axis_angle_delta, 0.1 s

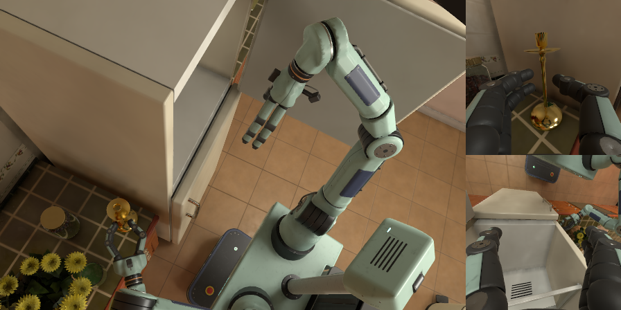R 395 -232 653, 15 28 -95, -22 95 24, 152, tips 0 -92 177, 15 90 178, -15 90 178. L 616 170 142, 76 -65 0, -65 -76 0, 33, tips 0 29 176, 15 -27 178, -15 -27 178. Camera 329 263 1471, 8 -39 -92, -83 -53 16

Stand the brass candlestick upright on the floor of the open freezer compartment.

right position: 0.0 0.0 0.0; rotation: 0.34 0.82 0.46 0.1
left position: 2.1 -1.8 -0.5; rotation: 0.51 0.43 0.75 0.2; gripper: 2.9; thumb: 0.0 -0.2 -0.1; index: 0.0 0.4 -0.1; middle: 0.0 0.4 -0.1
